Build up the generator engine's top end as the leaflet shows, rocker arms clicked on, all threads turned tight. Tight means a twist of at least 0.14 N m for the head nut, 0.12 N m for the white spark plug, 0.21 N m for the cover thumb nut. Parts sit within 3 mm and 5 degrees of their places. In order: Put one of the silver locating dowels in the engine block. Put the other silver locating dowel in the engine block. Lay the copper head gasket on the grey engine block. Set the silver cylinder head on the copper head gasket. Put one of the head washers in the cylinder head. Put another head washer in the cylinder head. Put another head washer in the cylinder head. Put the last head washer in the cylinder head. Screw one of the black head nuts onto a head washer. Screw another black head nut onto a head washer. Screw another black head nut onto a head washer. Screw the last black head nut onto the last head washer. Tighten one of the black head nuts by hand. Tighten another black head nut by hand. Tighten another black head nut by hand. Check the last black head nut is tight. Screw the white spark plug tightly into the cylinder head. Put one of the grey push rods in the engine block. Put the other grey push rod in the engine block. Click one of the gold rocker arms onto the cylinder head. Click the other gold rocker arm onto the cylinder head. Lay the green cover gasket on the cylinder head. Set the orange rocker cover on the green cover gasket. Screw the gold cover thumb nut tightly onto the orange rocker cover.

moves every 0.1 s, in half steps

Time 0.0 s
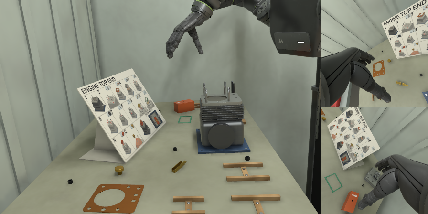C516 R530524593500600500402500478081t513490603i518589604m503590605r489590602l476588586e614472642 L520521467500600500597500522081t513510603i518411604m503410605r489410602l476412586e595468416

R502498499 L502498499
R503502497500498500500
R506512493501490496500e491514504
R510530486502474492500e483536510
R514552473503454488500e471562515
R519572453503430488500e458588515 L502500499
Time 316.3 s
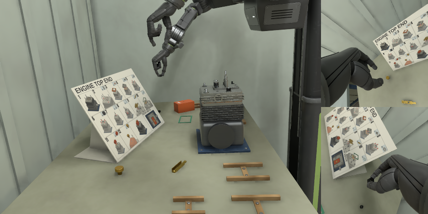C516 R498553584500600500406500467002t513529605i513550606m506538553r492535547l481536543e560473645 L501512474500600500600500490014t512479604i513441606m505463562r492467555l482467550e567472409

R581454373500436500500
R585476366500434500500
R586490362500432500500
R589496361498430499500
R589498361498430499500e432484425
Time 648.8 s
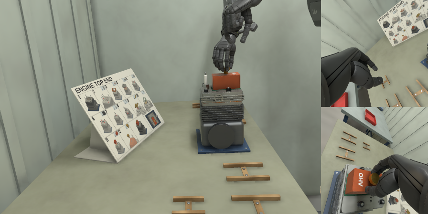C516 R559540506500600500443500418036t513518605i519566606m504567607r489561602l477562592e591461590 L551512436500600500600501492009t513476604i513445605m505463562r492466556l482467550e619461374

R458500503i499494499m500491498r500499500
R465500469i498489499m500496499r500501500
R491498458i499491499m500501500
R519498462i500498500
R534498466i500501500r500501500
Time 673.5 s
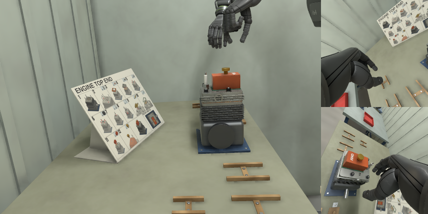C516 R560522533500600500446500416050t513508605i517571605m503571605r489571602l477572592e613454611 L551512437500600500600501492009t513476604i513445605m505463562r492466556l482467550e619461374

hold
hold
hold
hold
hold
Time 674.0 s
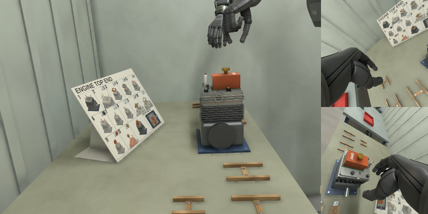C516 R560522534500600500446500416050t513508605i517571605m503571605r489571602l477572592e613455611 L551512437500600500600500492009t513476604i513445605m505463562r492466556l482467550e619461374

hold
hold
hold
hold
hold
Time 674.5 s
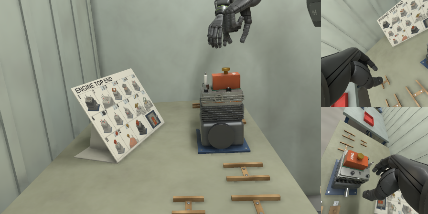C516 R560522534500600500446500416050t513508605i517571605m503571605r489571602l477572592e613455611 L551512437500600500600500492009t513476604i513445605m505463562r492466556l482467550e619461374

done
